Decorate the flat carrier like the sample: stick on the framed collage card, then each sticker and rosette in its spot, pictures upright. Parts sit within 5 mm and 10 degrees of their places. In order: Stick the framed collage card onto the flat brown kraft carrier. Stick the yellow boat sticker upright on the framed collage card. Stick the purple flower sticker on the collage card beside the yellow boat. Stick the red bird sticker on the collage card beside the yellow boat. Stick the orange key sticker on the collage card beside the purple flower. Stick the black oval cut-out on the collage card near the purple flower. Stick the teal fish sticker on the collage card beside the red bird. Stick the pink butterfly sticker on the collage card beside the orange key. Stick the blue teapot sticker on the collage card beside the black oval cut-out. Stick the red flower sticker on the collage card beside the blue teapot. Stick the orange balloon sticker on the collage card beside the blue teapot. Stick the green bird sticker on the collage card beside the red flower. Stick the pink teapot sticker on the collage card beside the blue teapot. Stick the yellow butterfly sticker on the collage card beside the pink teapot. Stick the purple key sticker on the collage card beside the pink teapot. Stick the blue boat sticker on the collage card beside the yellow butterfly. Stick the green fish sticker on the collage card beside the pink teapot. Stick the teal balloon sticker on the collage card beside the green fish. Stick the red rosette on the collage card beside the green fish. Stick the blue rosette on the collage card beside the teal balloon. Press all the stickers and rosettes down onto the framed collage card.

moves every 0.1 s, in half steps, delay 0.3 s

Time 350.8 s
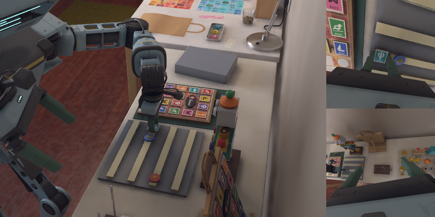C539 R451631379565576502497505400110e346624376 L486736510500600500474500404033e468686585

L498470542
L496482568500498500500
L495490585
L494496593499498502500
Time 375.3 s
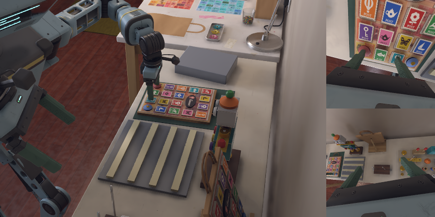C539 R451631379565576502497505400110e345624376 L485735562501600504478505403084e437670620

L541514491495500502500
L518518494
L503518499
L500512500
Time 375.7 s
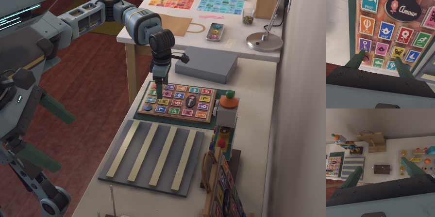C539 R451631379565576502497505400110e345624376 L495734560501600500478500403084e442673617

L500506500
L500494500
L500484496
L492484468
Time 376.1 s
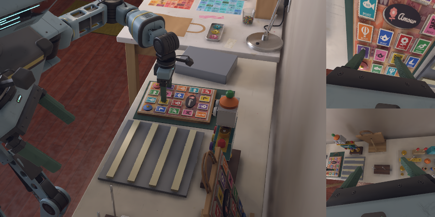C539 R450631379565576502497505400110e345624376 L497736559500600499478499403084e444674615

L483494441
L486502444
L492508462
L496514483
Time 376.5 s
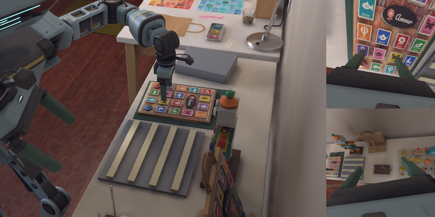C539 R451631379565576502497505400110e345624376 L497734556500600499478499403084e445674614

L497518497
L500514500
hold
hold
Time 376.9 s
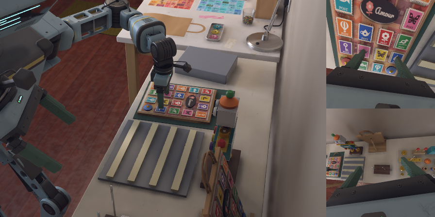C539 R451631379565576502497505400110e345624376 L495736548500600499478499403084e450676611

hold
L500496500
L505484498
L534484492
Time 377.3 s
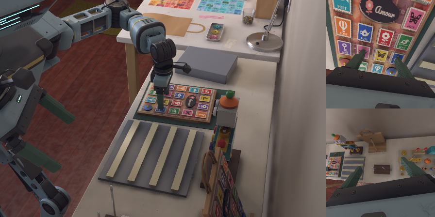C539 R451631379565576502497505400110e345624376 L495736548500600499478499403084e450677611

L560494486
L557504487
L540508493
L519514497
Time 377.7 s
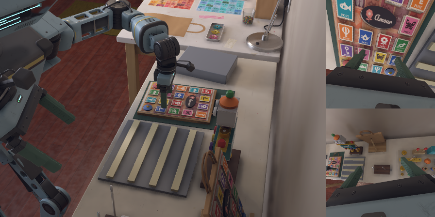C539 R451631379565576502497505400110e345624376 L499734547500600499478499403084e451677609

L504518500
L500514500
L500508500
L500496500
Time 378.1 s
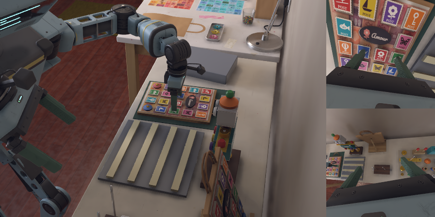C539 R451631379565576502497505400110e345624376 L507736545500600499478499403084e456680604

L501484507
L508484534
L513492557
L512502555
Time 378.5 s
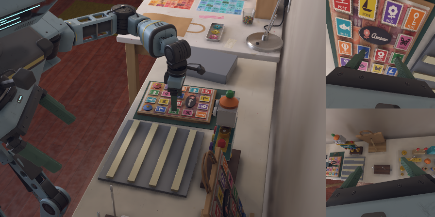C539 R451631379565576502497505400110e345624376 L507736545500600499478499403084e456680604

L510508539
L506516518
L500518504
L498512499
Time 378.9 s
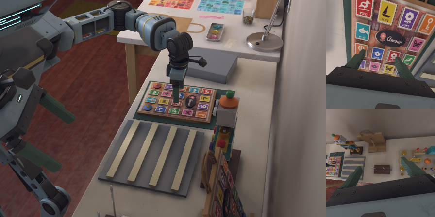C539 R451631379565576502497505400110e345624376 L509734555500600499478499403084e453678608

hold
L498496499
L505484498
L534484492
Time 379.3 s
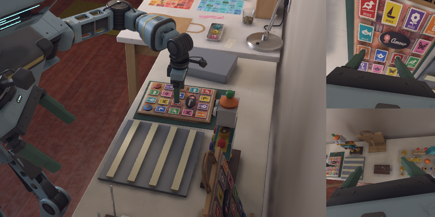C539 R451631379565576502497505400110e345624376 L510736557501600499478499403084e452678609

L558494485e536510461
L556504484e533506462
L539508490e522506472
L519514497
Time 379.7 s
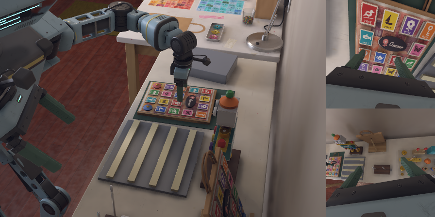C539 R451631379565576502497505400110e345624376 L514734556500600499478499403084e454679607

L504518500
L500514500
L500508500
L500496500
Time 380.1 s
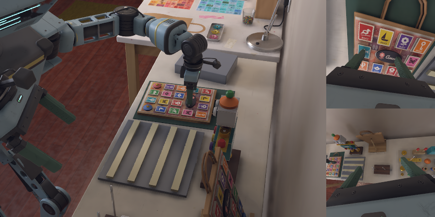C539 R451631379565576502497505400110e345624376 L522736554500600499478499403084e459680600

L498486495
L492484466
L485492442
L484502444
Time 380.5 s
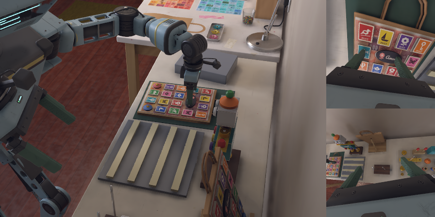C539 R451631379565576502497505400110e345624376 L522736554500600499478499403084e459680600

L491510464
L496516483
L498518495
L500512500
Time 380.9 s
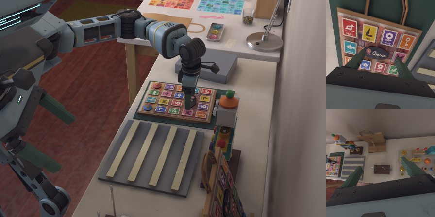C539 R451631379565576502497505400110e345624376 L519734543500600499478499403084e462681597

hold
hold
hold
hold
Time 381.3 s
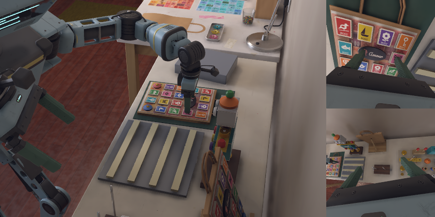C539 R450631379565576502497505400110e345624376 L519736542501600499478499403084e462682596

L500498500
L505486498
L534484492
L560494486
L557504487
L538510492
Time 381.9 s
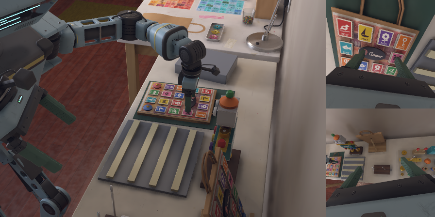C539 R451631379565576502497505400110e345624376 L520734542500600499478499403084e463682595

L519514497
L504516500
L500512500
L500510500
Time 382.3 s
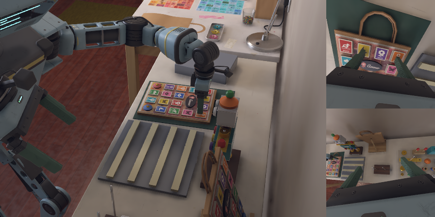C539 R451631379565576502497505400110e345624376 L531735539500600499478499403084e468684586

L500498500e502492501
L502486505
L508484534
L512492559
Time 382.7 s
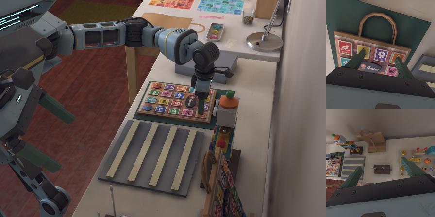C539 R451631379565576502497505400110e345624376 L531736539500600499478499403084e468684586

L511504557
L511510537
L506516518
L502518505
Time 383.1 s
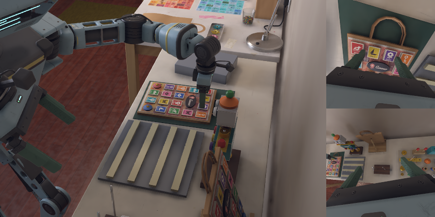C539 R451631379565576502497505400110e345624376 L533734548500600499478499403084e467682588

L500512500
hold
hold
L500502500
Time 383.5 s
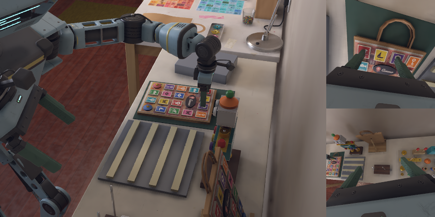C539 R450631379565576502497505400110e345624376 L534736551501600499478499403084e466683590

L498488499
L496464498
L489444495
L469440491
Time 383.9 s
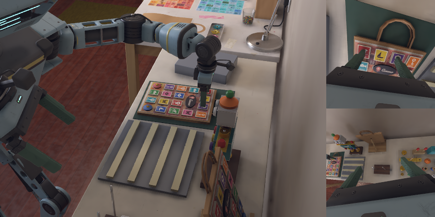C539 R451631379565576502497505400110e345624376 L534736551500600499478499403084e466683590

L450444486
L437448480
L428450476
L419452475e481478529
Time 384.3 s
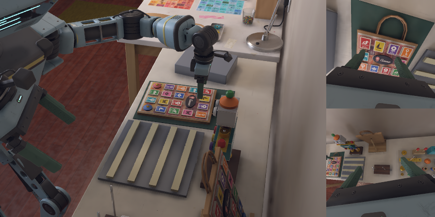C539 R451631379565576502497505400110e345624376 L529725550501600499478499403084e465680592

L418452474
L421454476501498503500
L429458479
L446468484
